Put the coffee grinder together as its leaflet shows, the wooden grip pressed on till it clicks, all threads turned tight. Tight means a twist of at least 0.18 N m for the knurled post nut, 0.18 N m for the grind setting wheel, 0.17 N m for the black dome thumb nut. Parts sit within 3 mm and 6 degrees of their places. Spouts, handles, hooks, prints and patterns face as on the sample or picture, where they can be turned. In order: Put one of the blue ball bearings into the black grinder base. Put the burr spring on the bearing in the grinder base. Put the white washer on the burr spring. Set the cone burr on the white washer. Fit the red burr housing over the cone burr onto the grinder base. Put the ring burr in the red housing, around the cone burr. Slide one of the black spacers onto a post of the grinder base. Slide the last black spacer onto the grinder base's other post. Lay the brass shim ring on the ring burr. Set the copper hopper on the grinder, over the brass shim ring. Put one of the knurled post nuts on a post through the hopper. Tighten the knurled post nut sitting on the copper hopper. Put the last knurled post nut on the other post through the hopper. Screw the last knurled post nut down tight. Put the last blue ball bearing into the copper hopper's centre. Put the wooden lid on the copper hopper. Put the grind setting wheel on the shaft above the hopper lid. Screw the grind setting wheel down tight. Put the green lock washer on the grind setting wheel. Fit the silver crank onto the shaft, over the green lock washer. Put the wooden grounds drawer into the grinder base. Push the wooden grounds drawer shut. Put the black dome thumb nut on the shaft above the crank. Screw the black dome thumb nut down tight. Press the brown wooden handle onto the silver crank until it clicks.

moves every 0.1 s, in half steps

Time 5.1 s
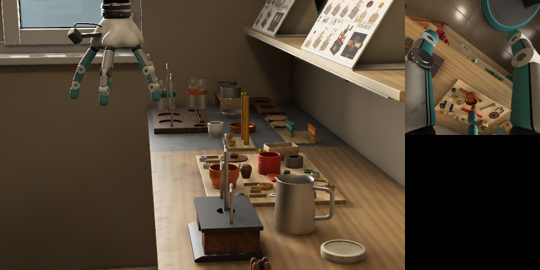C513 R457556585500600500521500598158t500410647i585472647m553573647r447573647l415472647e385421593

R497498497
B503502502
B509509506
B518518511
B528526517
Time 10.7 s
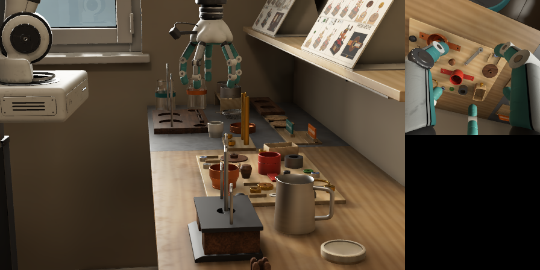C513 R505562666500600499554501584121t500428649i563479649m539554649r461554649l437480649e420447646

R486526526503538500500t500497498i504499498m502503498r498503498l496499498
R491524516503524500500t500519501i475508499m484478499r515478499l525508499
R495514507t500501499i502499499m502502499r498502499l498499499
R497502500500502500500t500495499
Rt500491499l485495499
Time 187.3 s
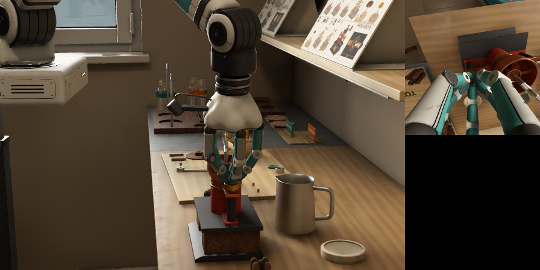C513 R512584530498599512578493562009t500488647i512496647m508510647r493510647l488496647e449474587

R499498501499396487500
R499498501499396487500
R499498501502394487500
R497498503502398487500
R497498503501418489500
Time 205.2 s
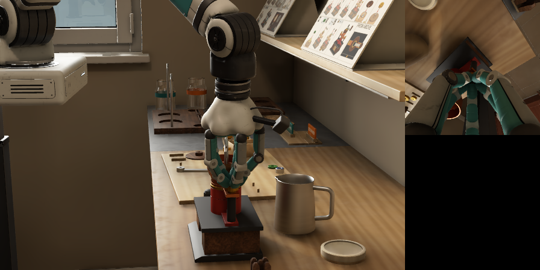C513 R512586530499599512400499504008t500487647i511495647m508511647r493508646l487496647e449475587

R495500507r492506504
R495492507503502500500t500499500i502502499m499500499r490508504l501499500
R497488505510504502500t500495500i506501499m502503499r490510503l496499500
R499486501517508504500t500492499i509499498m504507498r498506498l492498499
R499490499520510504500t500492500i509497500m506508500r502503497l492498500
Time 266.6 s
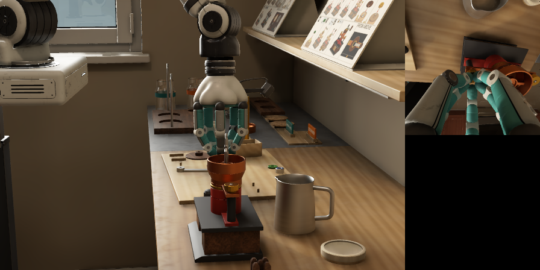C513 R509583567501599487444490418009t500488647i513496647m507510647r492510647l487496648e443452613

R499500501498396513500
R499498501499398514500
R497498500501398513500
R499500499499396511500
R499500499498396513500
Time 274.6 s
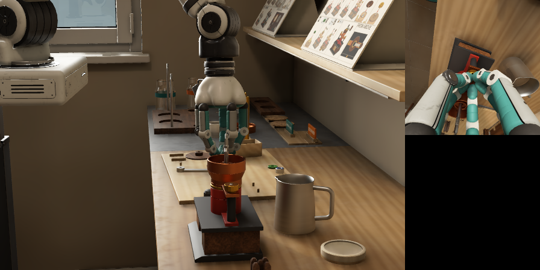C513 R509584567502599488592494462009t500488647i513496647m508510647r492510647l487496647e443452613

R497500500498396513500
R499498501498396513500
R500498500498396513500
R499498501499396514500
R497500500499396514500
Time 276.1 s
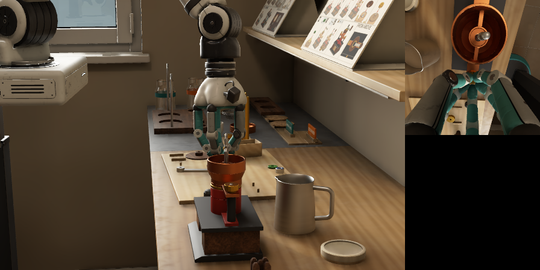C513 R509584567500599488422508563009t500488647i513496647m508510647r492510647l487496647e444452613

R497510500500474503500
R497514500500502500500
R497508500502530496500r501499499
R497508500502556493500
R497508500502582490500
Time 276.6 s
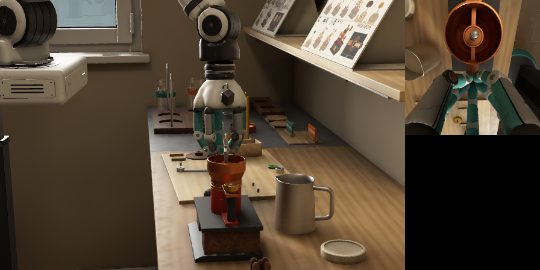C513 R509585568501599488439510579009t500488647i513496647m508509646r493510647l488496646e444453612

R497508500501600489500m498500500l501500500
R499508499501606489500
R499508499502606487500m498501501
R499508499502606487500
R497508497501606486500
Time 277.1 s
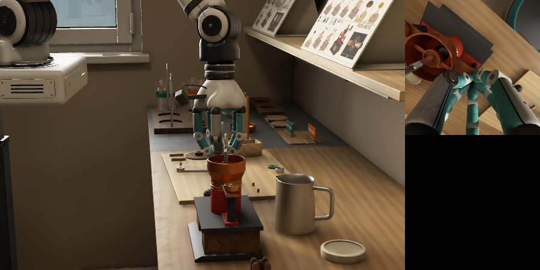C513 R509585568501599489532510594008t500488647i512495647m507508646r492511647l488496647e444453612

R499508499501606486500i499501500m499502502
R499508499502606487500i499501500m499503502
R497506497502606487500
R497506497502606487500m501505503
R496506498502606487500m502505503l501500500
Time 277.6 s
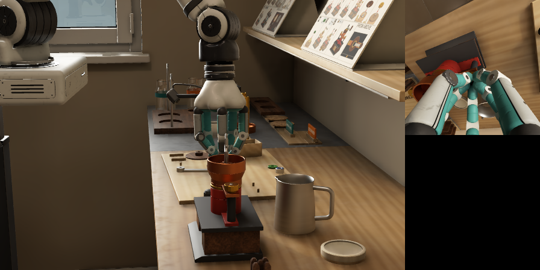C513 R509586568502599489597501525007t500488647i512495647m505507645r492512648l488496647e444453612

R497506497499606487500m502506503
R499506499499606487500i498502499m503506503
R497506500502608487500m502507503
R496506498502608487500i498502498m503507503r501498499
R499506499502606487500m503507503
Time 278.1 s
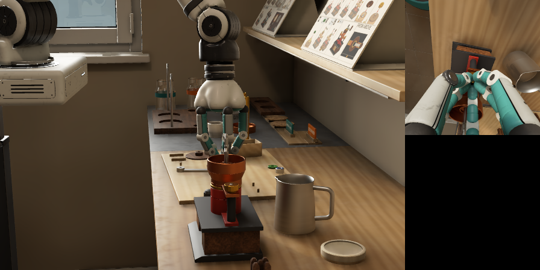C513 R509585568501599488573491432009t500488647i513496647m506509646r492511647l489497646e444453612

R499506499501606486500i497501498l500499500
R499506499501606486500l500498500
R497506500501606486500
R497506500502606487500i496501498
R497506500502606487500m500499500
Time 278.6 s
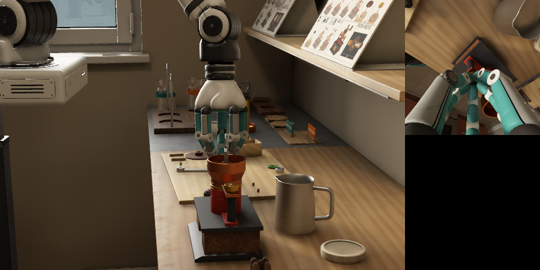C513 R509586567501599487482488402012t500488647i514496647m508515649r493511647l489498645e444453612

R497506500501606486500m499496498l499497501
R497506500501606486500i495502497r500498499
R497506500501606486500i494502498m499497499l499497502
R497506500501606486500i496501499
R497506500502606485500i499500500r499498500l498497502
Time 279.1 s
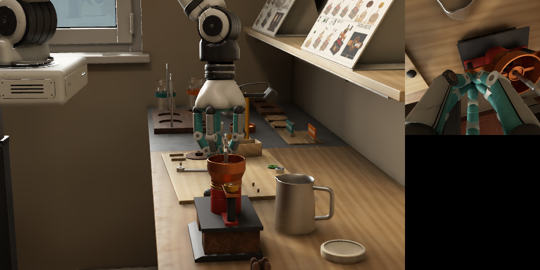C513 R508585567501599487408496461009t500488647i511497647m508511648r494511646l490497646e445453612

R499506499502604487500i500499500l498497502
R499506499502586490500l497497503
R500508500500562492500m499499499r498498500
R500508500500536494500
Rr498497500l496496503
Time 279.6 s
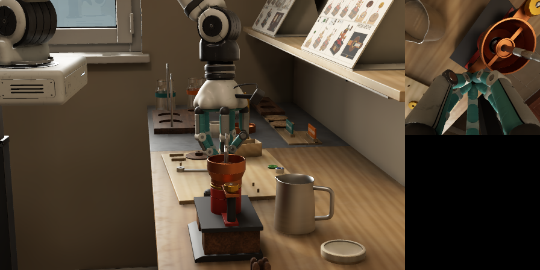C513 R509585568501599488402503518010t500488647i512496647m508511647r493510647l491498646e445453612

Rr500499500
Rl495495503
R499506499m498498499l494495503
R499498499
R499490499500498500500l494494504
R499488501500478503500
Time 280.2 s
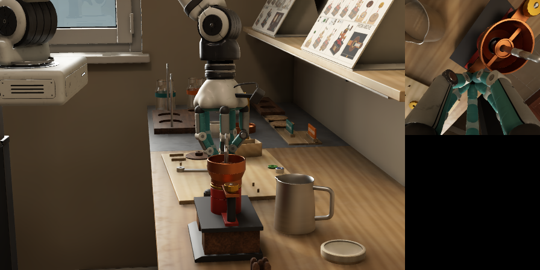C513 R509585567501599488402503518009t500487647i512496647m507510647r492510647l486494648e444453612

R497492500498454504500m500499500l500501500
R497496500498428507500m500500499l503503498
R497498500498408513500m500500499l503504498
R499498501498398513500m499500500
R499498501498396513500l502501499
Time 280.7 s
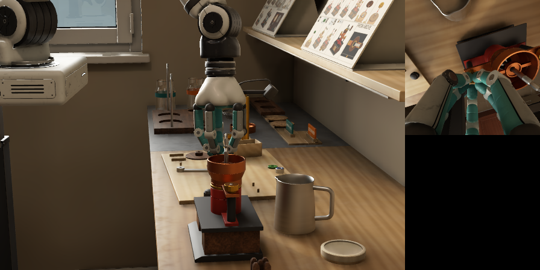C513 R509584567501599488414494449009t500488647i512496647m507510646r492510647l487496648e444452613

R497498500498396513500
R497498500498396513500
R497500500498396513500
R497500500499398514500
R499498499499398514500
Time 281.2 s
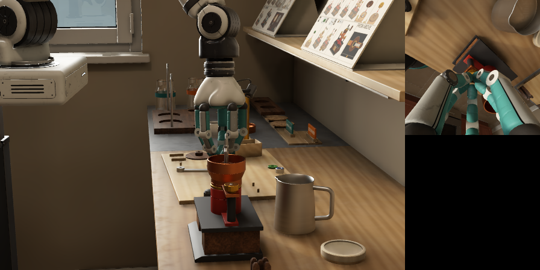C513 R508584567501599487497487401009t500488647i512496647m507510647r492510647l487496648e443452613

R500498500499396511500
R499500501499396511500
R497498500498396513500
R497498500498396513500
R499498501498396513500
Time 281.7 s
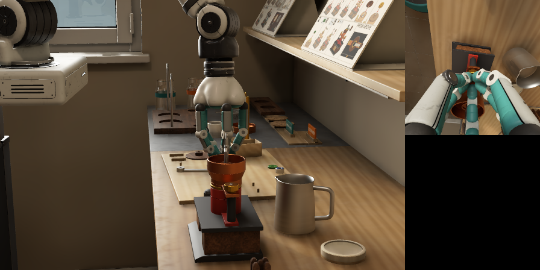C513 R508584567502599488582492444009t500488647i512496647m507510647r492510647l487496648e443452613

R499500501498398513500
R499500501499398514500
R499498499499396514500
R499498499498396513500
R497500500498396513500
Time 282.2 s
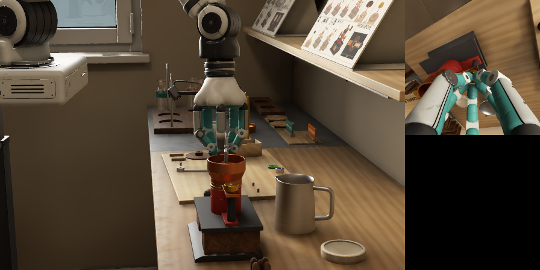C513 R509584567501599488593503538009t500488647i512496647m507510647r492510647l487496648e443452613

R497500503498396513500
R499498501498396513500
R499498501498396513500
R497498500498396513500
R497498500498398513500
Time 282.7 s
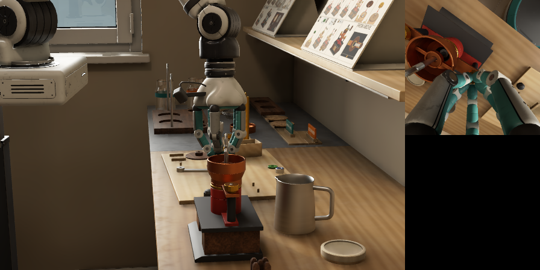C513 R509584567501599488518512598009t500488647i512496647m507510647r492510647l487496647e444452613

R497498500499398514500
R499500501499396514500
R499500501499396511500
R497498500500412508500
R497498500500432508500
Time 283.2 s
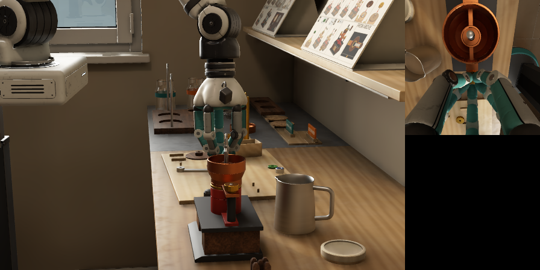C513 R509584567501599488431509572009t500488647i512496647m507510647r492510647l487496647e444452613

R497504500500458506500
R500514500
R500512500500514497500
R497508500500540494500
R499508499500568492500
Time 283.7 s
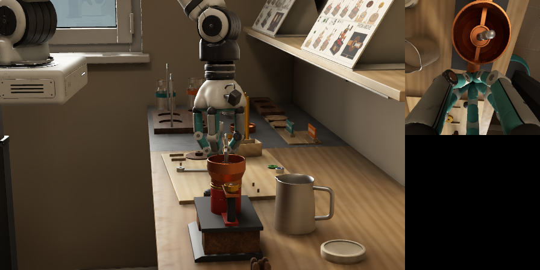C513 R508585568501599488427509568008t500488647i512496647m508509647r494510646l487496647e444453612

R499508499501590489500m499501500
R499508499501602489500
R499508499502606487500l502500499
R497506497501606486500i500501500l503500499
R497506497501606486500i500501500l504501498
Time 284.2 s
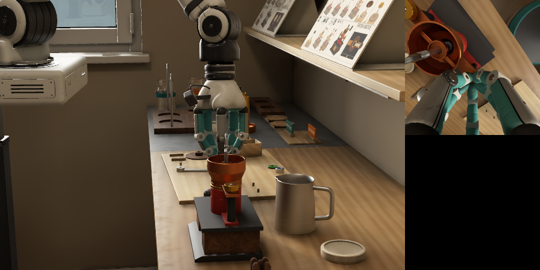C513 R509585568501599488511512599008t500488647i511496647m507509646r492510647l487496648e444453612

R499508499502606487500
R499508499502606487500m499502501
R499508499501606486500i501502500l501500500
R497508500501606486500
R497508500502606487500r501498499
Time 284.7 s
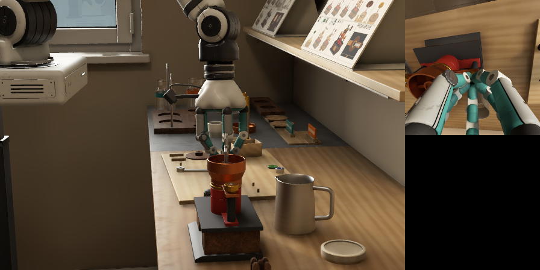C513 R509586568502599488589504545009t500488647i511496646m506509646r492511648l488496647e444453612

R499508499502608487500m500502502r502497498
R497506497502608487500i502502501l500500499
R496506498502606487500r501498499
R496508498502606487500m500502501r501499499
R497508500501606489500i501501501l501500500
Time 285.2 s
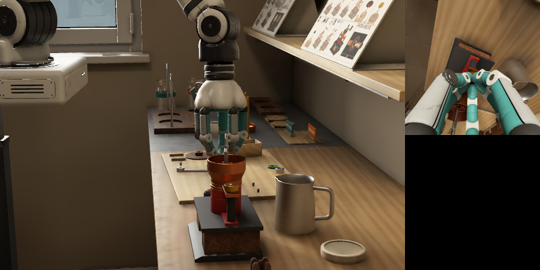C513 R509586568502599488586493450008t500488647i511496646m507510647r492510647l488496647e444453612

R497508500501606489500
R496508498501606486500
R496508498501606486500i502500502
R499508499502606487500m500500499r500499500
R499508499502606487500m500499499
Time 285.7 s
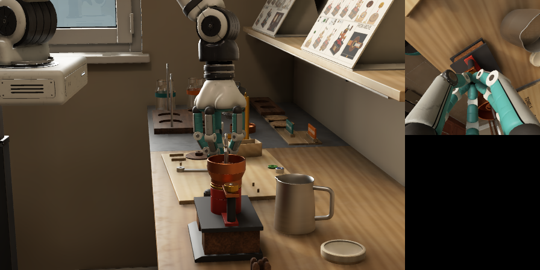C513 R509585568501599488504488401010t500488647i511496647m507511647r493511647l488498647e444453612

R499508499502606487500r500499500l501498500
R499508499502606487500
R497506497502606487500i504502502m499499500
R499506499501606486500
R499506499499608487500
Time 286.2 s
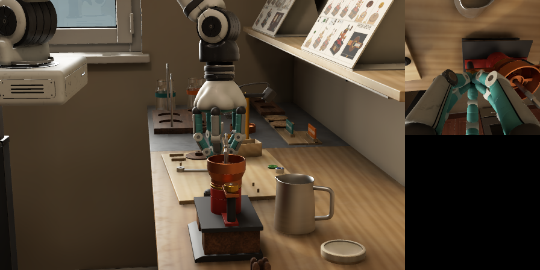C513 R508586568501599488419494442010t500487647i510496647m508510647r492511647l488497647e444453612

R499506499502608487500i504501501m499499499l501499500
R499506499502596487500i504501501
R499506499500576492500i503501500
R499506499500552494500i501500500m497499499
R499506499500526497500l502497500
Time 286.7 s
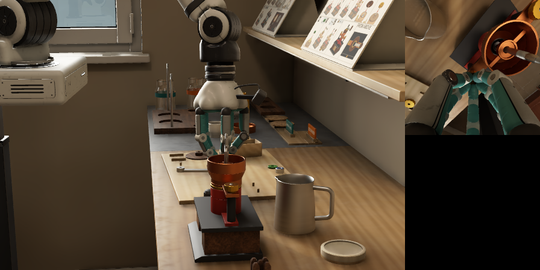C513 R509586568500599488401502515010t500487647i513497647m509511647r494511647l487499647e445453612

Ri499500499m497498498r498498499l503496499
Rm496498498r498497499
Ri498500500m496497498r498498500l503495500
R497500497i499500500r499499500l503495500
R497492497t500502499m495497498
R499488499500492500500r500499500
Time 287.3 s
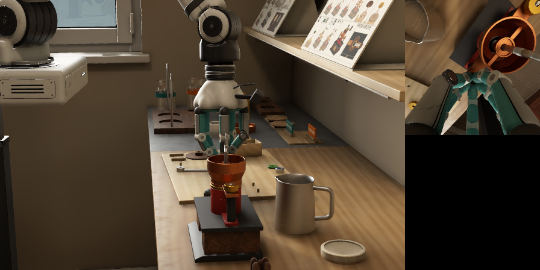C513 R508585568500599488402503518009t500487647i512496647m507510647r492510647l488495647e444453612

R499488499500470503500t500501499m499498499l502500499
R497492500498442507500m501500500l500501500
R497496500498418510500
R499498501499402511500t500501500l500501500
R497500500498398513500
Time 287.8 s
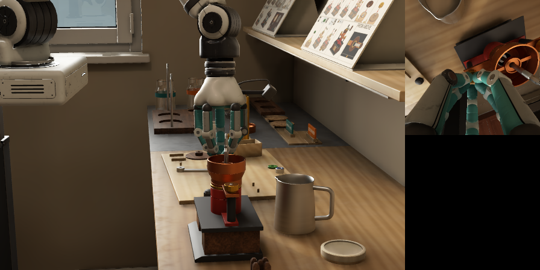C513 R509584567501599488409496459009t500487647i512496647m507510647r492510647l488496647e444452613

R497500500498396513500
R499498501498396513500
R500498500498396513500
R497498500499396514500
R497500500499398514500
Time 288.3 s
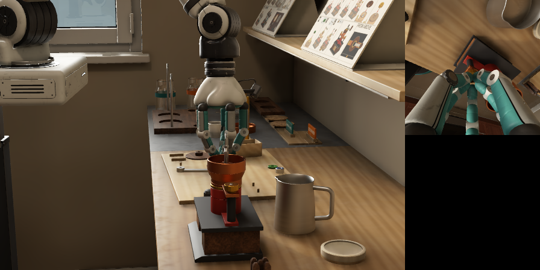C513 R509584567501599487485487402009t500488647i512496647m507510647r492510647l488496647e444452613

R497500500499398511500
R499498501499396511500
R497498500498396513500
R500498500498396513500
R500500500498396513500
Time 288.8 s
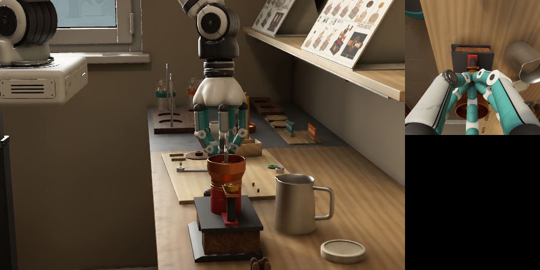C513 R509584567502599488575491434009t500488647i512496647m507510647r492510647l488496647e443452613

R497500500498396513500
R497498500499396514500
R499498501499398514500
R499500501498398513500
R497500500498396513500
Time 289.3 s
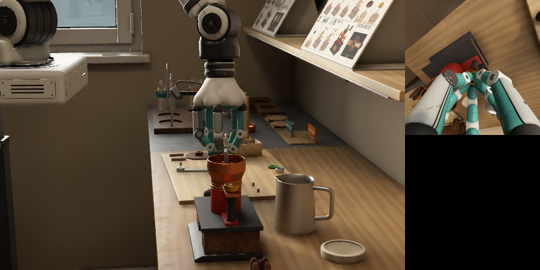C513 R509584567501599488596502526009t500488647i512496647m507510647r492510647l488496647e444452613

R497498500498396513500
R497498500499396511500
R499498501499396511500
R499498501498396513500
R499498501498396513500
